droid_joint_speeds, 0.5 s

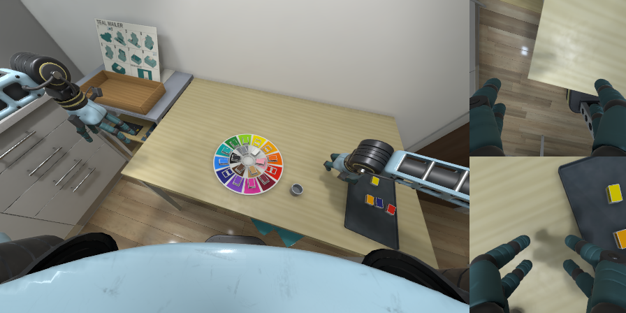R joints 83 84 -109 129 -134 72 7, 405 -375 86, 31 -27 -91, -66 -75 0, 42, tips 19 -29 131, 19 29 131, -19 29 131, -19 -29 131. L joints 107 81 -108 98 -88 88 -73, 439 443 195, 0 0 -100, 0 -100 0, 112, tips 19 66 131, 19 -66 131, -19 -66 131, -19 66 131. Torso joints 679. Base. Camera 121 4 611, 52 3 -85, 5 -100 0

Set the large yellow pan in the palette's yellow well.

[-0.08, 0.34, 0.10, -0.48, 0.31, -0.53, -0.94, 0.62, 0.000, 0.000, 0.000, 0.000, 0.000, 0.000, 0.000, 0.000, 0.000, 0.000, 0.000, 0.000, 0.00, 0.00, 0.00, 0.00, 0.00, 0.00, 0.00, 0.00, 0.000, 0.000, 0.000, 0.000, 0.000, 0.000, 0.000, 0.000, 0.000, 0.000, 0.000, 0.000, 0.000, 0.000, 0.000, 0.000]
